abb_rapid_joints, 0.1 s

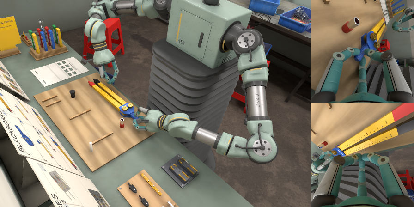R joints 46 66 -55 129 -120 91 1, 350 -225 884, -2 41 -91, -88 -44 -18, 0, tips 0 -9 145, 7 3 144, -7 3 144. L joints 42 46 -77 120 -115 33 -36, 363 2 830, 9 -86 -50, 5 -50 87, 14, tips 0 15 147, 14 -7 147, -14 -7 147. Torso joints 361. Base. Camera 855 556 1586, -54 -51 -67, -74 66 10
T_ROB_R: MoveAbsJ [46.5,65.6,-54.6,129.4,-119.6,91.3,0.6], vmax, fine, tool0;
T_ROB_R: g_MoveTo 0.1;
T_ROB_R: Set_thumb [0.0,-9.4,144.9];
T_ROB_R: Set_index [6.7,3.2,144.3];
T_ROB_R: Set_middle [-6.6,3.2,144.4];
T_ROB_L: MoveAbsJ [42.0,46.2,-77.2,120.0,-114.7,33.1,-35.7], vmax, fine, tool0;
T_ROB_L: g_MoveTo 14.3;
T_ROB_L: Set_thumb [0.0,14.5,146.9];
T_ROB_L: Set_index [13.6,-7.2,146.7];
T_ROB_L: Set_middle [-13.9,-7.0,146.8];
Set_torso [361.4];
Set_base [0.0,0.0,0.0];

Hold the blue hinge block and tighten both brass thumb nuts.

T_ROB_R: MoveAbsJ [53.4,61.0,-61.5,132.1,-125.1,95.1,-20.8], vmax, fine, tool0;
T_ROB_R: g_MoveTo 0.0;
T_ROB_R: Set_thumb [0.0,-9.4,145.9];
T_ROB_R: Set_index [5.7,3.2,144.3];
T_ROB_R: Set_middle [-5.6,3.2,144.4];
T_ROB_L: MoveAbsJ [41.9,46.3,-77.3,119.8,-115.0,33.1,-35.7], vmax, fine, tool0;
T_ROB_L: g_MoveTo 25.4;
T_ROB_L: Set_thumb [0.0,14.9,146.8];
T_ROB_L: Set_index [-23.4,-0.2,120.7];
T_ROB_L: Set_middle [26.1,-12.0,123.8];
Set_base [-0.1,0.0,0.0];
